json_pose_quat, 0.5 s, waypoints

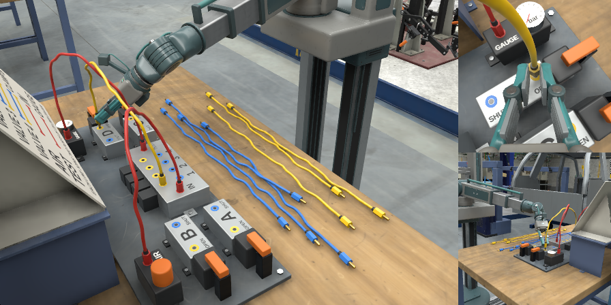R 805 105 92, 65 -38 -66, -50 -87 0, 12. Camera 1053 1131 633, -43 -71 -55, -85 53 -3
{"arm": {"position": [0.805, 0.105, 0.092], "rotation": [0.107, 0.880, -0.235, 0.399], "gripper": 0.012}}

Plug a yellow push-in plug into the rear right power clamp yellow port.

{"arm": {"position": [0.805, 0.104, 0.069], "gripper": 0.000}}
